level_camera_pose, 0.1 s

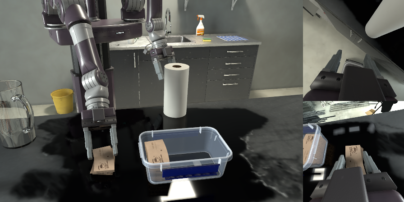R -135 409 538, 18 67 -72, -97 0 -24, 57. L 73 346 1008, 27 90 -34, -78 0 -62, 71. Camera 445, 0 42 91, 100 0 0
R466602385518567428403500476057 L518587502527590466422500438071

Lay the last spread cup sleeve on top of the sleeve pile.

R466603385518567428403499476071
